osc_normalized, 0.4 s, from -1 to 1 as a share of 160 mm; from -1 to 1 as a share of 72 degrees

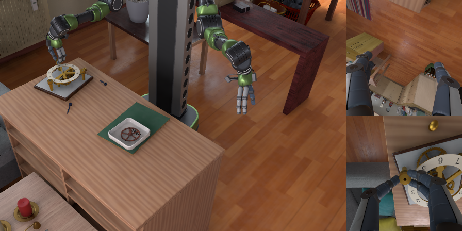R 479 -365 886, 1 1 -100, 17 99 1, 15, tips 0 -17 144, 12 15 146, -12 15 146. L 532 685 1057, 33 34 -88, -94 6 -33, 126, tips 0 75 145, 12 -74 147, -12 -74 147. Base. Camera 1761 930 2073, -67 -32 -67, -46 89 4

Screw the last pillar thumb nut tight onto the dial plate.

[-0.001, -0.003, -0.001, -0.004, -0.001, -0.095, 0.73, 0.000, -0.100, 0.037, 0.000, 0.075, 0.023, 0.000, 0.074, 0.023, 0.002, -0.001, -0.001, 0.000, 0.000, 0.000, -1.00, 0.000, 0.000, 0.000, 0.000, 0.000, 0.000, 0.000, 0.000, 0.000, 0.000, 0.000, 0.000]
